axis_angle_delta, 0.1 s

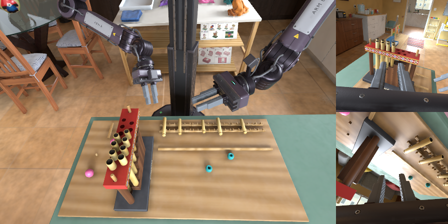R 408 46 160, 63 40 -67, -77 46 -44, 26. L 488 244 295, 63 -75 -17, -76 -64 0, 21. Base. Camera 831 310 662, -59 -28 -76, -37 93 -5

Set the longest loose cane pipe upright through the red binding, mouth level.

right position: -1.2 1.6 -2.2; rotation: 0.41 0.43 -0.80 21.3
left position: 0.0 0.0 0.0
base: 0.0 0.0 0.0
